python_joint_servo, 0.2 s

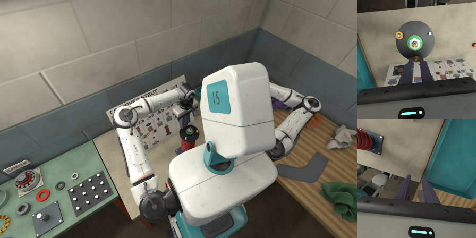R joints 104 76 -91 118 -81 99 22, 372 -349 1028, 0 0 -100, 36 -93 0, 36. L joints 110 3 -100 86 -70 83 -85, 415 -53 1026, 1 0 -100, -25 97 0, 18. Torso joints 389. Base. Camera -102 238 1856, 54 -27 -80, -42 -91 2
right.servo_j([1.816, 1.321, -1.595, 2.063, -1.416, 1.734, 0.391])
right.gripper.move(0.036)
left.servo_j([1.922, 0.049, -1.753, 1.505, -1.216, 1.443, -1.492])
left.gripper.move(0.018)
torso.move(0.389)
base.move(0.000, 0.000, 0.000)

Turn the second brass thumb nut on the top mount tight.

right.servo_j([1.816, 1.322, -1.595, 2.065, -1.417, 1.734, 0.391])
left.servo_j([1.875, 0.043, -1.700, 1.488, -1.258, 1.490, -1.959])
left.gripper.move(0.009)
